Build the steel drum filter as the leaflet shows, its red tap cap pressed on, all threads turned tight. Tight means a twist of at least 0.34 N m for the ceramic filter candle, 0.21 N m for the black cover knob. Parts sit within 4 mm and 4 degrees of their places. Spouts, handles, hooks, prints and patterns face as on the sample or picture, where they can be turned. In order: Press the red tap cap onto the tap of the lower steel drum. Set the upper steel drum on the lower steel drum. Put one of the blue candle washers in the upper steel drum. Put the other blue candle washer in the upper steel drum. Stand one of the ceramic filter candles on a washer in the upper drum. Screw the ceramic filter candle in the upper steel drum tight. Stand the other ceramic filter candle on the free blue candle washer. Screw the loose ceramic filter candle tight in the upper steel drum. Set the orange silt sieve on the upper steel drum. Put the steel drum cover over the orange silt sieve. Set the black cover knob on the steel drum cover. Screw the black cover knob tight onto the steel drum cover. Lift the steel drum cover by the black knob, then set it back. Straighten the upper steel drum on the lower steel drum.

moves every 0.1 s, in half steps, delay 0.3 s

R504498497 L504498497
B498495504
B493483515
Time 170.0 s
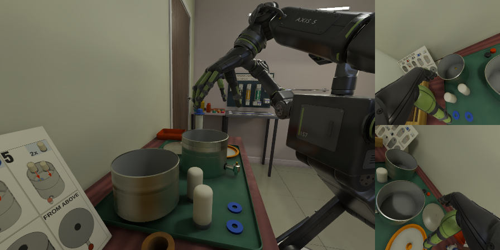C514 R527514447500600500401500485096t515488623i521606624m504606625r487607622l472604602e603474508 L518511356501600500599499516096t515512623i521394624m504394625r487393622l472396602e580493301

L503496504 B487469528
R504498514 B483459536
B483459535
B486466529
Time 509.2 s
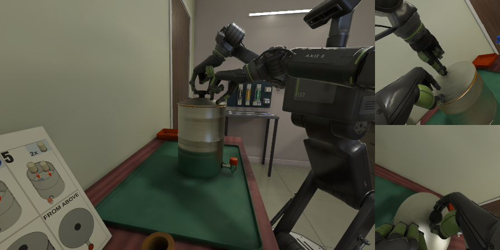C514 R512504416499600501410499544038t516522624i524573625m507576625r490542556l478541551e552448480 L524512400459587528572550452004t515467624i516440625m506456575r490460566l478461560e596494308

R502498500500402500500r500500504l500500503
R502498500498396500500l500500502
R502498500498398500500r500500502e508546562
R502498500500406500500
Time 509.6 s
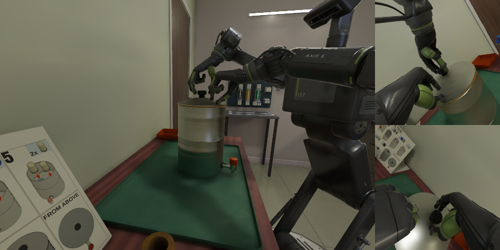C514 R512504416499600501401500488046t515517624i524578625m506578625r490540564l478540556e553452493 L524512400459587528572550452004t515467624i516440625m506456575r490460566l478461560e596494308

R502496498500410500500l500500501
R502498498500410500500
R502498498498414500500
R502500498498424500500 Lt499507501
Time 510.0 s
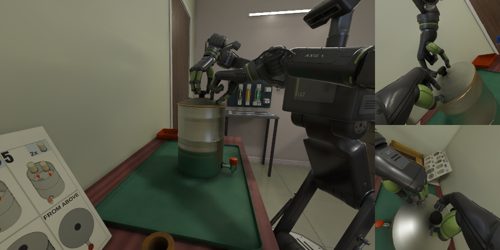C514 R512504417499600501434501425046t515517624i524578625m506577625r490540566l478540558e554461506 L524511400459587528572550452004t514467624i516440625m506456575r490460566l478461560e596494308

R502500500500446502500t500511500i500489500m500489500l501499501e488516482
R504498500
Rt500503500i499496500m500496500
R504498498500502500500t501502499i499504500m500504499r500500499l500500499
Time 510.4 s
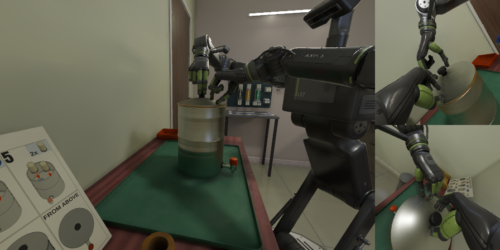C514 R512504417500600500487500401045t515517624i524577625m506577625r490540566l478540559e551470505 L524512400459587528572550452004t515467624i516440625m506456575r490460566l478461560e596494308

R502498498500504500500t502510498i499501499m500500498r500500497l500500498
R502500498t502519496i499495499m500495498l501500497 Lt500506502
R502500498500520500500t502518496m500494498r500500497
R502502498500552500500t502519495i500492499m500490498r500500497l501501497
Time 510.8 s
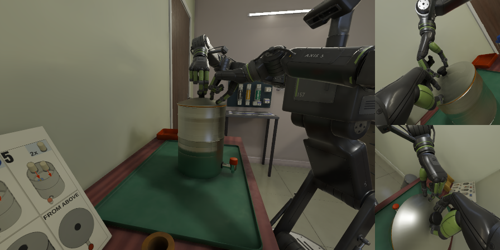C514 R512504417499600500492500400036t514521624i523572625m506572625r490540565l479539559e550470504 L524511400459587528572550452004t514468624i516440625m506456575r490460566l478461560e596494308

R502502498500576500500t502519495r500500497
R502502498500586500500m500489497r500500497l500500498e518458510 Lt501506501
R502502498500568500500i499493498r500500497l500500498
R502502498500536500500l500500498 Lt501506501
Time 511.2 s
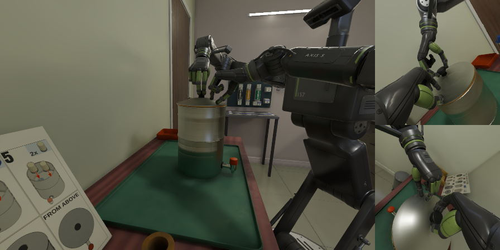C514 R512505417499600500467500406029t515525623i523568625m506571624r490540562l479539556e552469506 L524511400459587528572550452004t514467625i516440625m506456575r490460566l478461560e596494308

Rr500501498l500501498 Lt501506501
hold
hold
R502502502502536500500t503519495m500489497r499501499l500501499 Lt502506501
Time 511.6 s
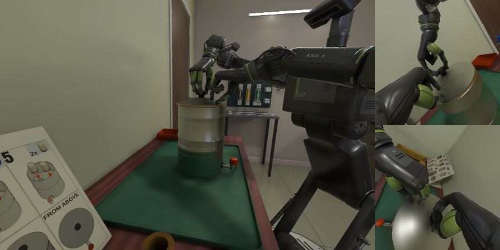C514 R512504416499600500433499426029t514525624i524568624m506571624r491540558l479540553e554462507 L524512400459587528572550452004t514467624i516440625m506456575r490460566l478461560e596494308

R502502502502574500500
R502502500500588500500
R502502502500584500500r500501499l500501499e495458444
R502500502502554500500 Lt501506502
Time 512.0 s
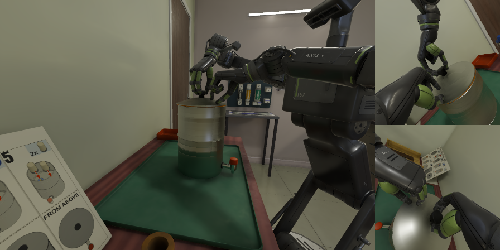C514 R512504416499600500421499439029t515526624i524568624m506571624r490541557l479541552e554461506 L524512400459587528572550452004t515467624i516440625m506456575r490460566l478461560e596494308

R502500502502522500500
hold
hold
R504502504500536500500
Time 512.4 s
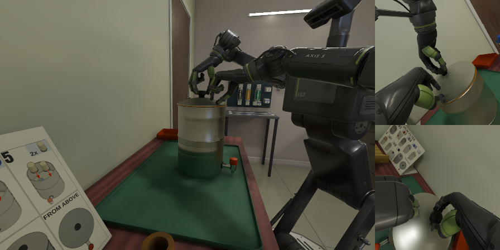C514 R512504416499600501401499483029t515526624i524569625m506571625r490542556l478542551e554453497 L524512399459587528572550452003t516467624i516440625m506456575r490460566l478461560e596494308

R502502504500574498500 Lt500507501
R502502500500588498500
R504502500502584500500e492480418
R504502502502554500500
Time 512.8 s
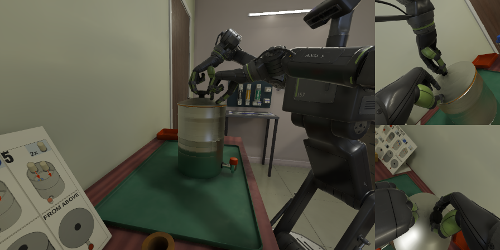C514 R512504416499600500400499502029t516526624i524569625m506571625r490542556l478542551e553452494 L524511400459587528572550452004t516467625i516440625m506456575r490460566l478461560e596494308

hold
Lt498507501
hold
Rt500513497i499494499m500491498
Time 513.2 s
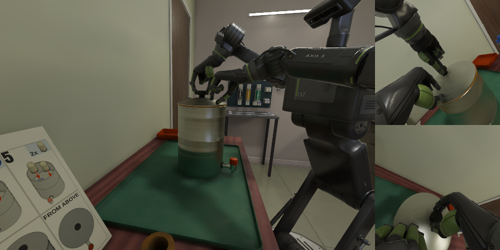C514 R512504416499600501412499548029t516526624i524569625m506571625r490542556l478542551e552448479 L524512400459587528572550452004t516467624i516440625m506456575r490460566l478461560e596494308

R504500500t500505499i500498499m500497499
R504498502500498500500t500499500i500501500m500501500 Lt498507502
R504498502500496500500t500497500i500503500m500503500
R504496502500492500500t500495500i500505500m500505500
R502496500500474500500t499492500i499507500m500506500r500500503l500498504
R500496500500452500500i499507500r500499504l500499503
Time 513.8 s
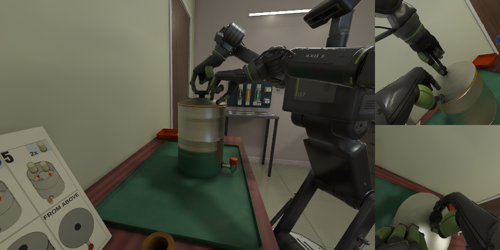C514 R512504416499600501412499548031t516525624i524570625m506573625r490542556l478542551e552448479 L524512400459587528572550452004t516467624i516440625m506456575r490460566l478461560e596494308

R502498502500428500500i500503501m500500501r500500505l501498506e506518564
R502498502500412500500r500500504l500500503
R502498502498402500500r500500504l500500503e510538584
R502498500498396500500i500499500r500500502l500500502
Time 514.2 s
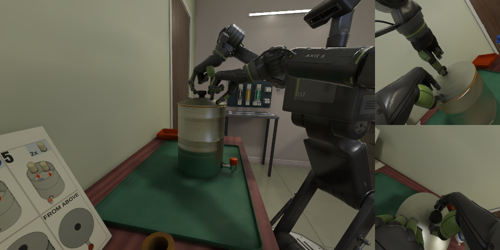C514 R512504416499600501404499530045t516518624i524577625m507579625r490542559l478541553e552449484 L524512400459586528572550452003t515467624i516440625m506456575r490460566l478461560e596494308

R502498500500398500500r500500502
R502498500500404500500
R502498498500408500500r500499501l500500501e497540522
R502498498500410500500r500499501
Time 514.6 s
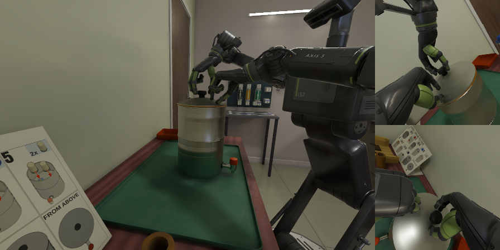C514 R512504417499600501408500460046t515516624i524578626m506577626r490542563l478540557e554456501 L524511400459587528572550452004t515467625i516440625m506456575r490460566l478461560e596494308

R502498500500416500500l501499501
R502500500498424500500r500499501 Lt499508501
R502498500498446500500t500511501i500488500m500489500
hold
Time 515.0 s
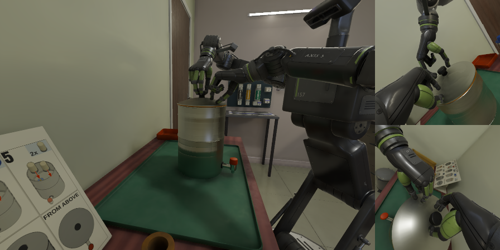C514 R512504417499600501455501411046t515516624i524577625m506577626r490541565l478540559e553465506 L524511400459587528572550452004t515467625i516440625m506456575r490460566l478461560e596494308

Rt500502500i499499500m500498499
Rt500506498i499502499m500501498r500500499l500500499
R504500498502504500500t501514496i499499498m499496497r500500497l500500497
Rt501520495i499493498m499492497l501500497
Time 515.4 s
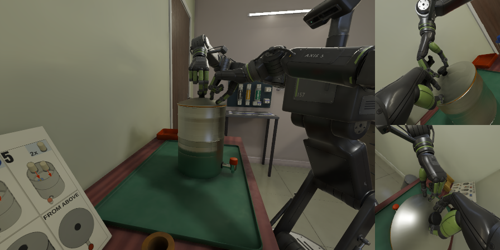C514 R512504417500600500492500400033t515521625i524569626m507569626r490540566l479539559e550471504 L524511400459587528572550452004t515467624i516440625m506456575r490460566l478461560e596494308

R502500496500520502500t502518496r500500497e506486506 Lt500507501
R502502496500552502500t502519495i500493499m500489497r500500497l501501497
R502502498500576500500 Lt501506501
R500502500500586500500t503519495r500500497l500500498
